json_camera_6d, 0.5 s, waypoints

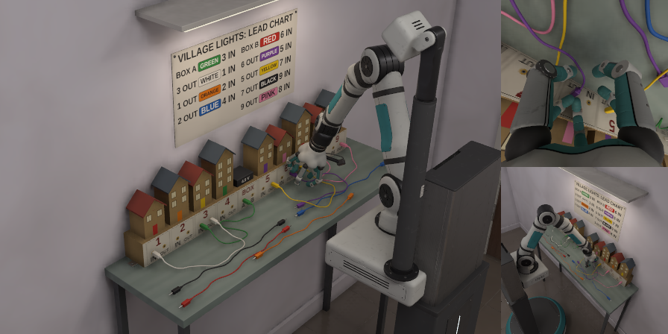R 178 33 2586, -28 68 68, -86 13 -49, 52, tips 0 -33 147, 31 -10 146, 19 26 147, -32 17 142, -37 7 142. Base. Camera 2229, 1 -86 -50
{"arm": {"position": [0.178, 0.033, 2.586], "rotation": [0.421, 0.725, -0.545, -0.862, 0.131, -0.490], "gripper": 0.052, "thumb": [0.000, -0.033, 0.147], "index": [0.031, -0.010, 0.146], "middle": [0.019, 0.026, 0.147], "ring": [-0.032, 0.017, 0.142], "little": [-0.037, 0.007, 0.142]}, "base": [0.000, 0.000, 0.000]}

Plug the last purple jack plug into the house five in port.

{"arm": {"position": [0.193, 0.002, 2.573], "rotation": [0.419, 0.729, -0.541, -0.861, 0.130, -0.492], "gripper": 0.051, "thumb": [0.000, -0.034, 0.147], "index": [0.032, -0.010, 0.146], "middle": [0.020, 0.027, 0.146], "ring": [-0.022, 0.025, 0.147], "little": [-0.033, -0.009, 0.147]}, "base": [0.000, 0.000, 0.000]}
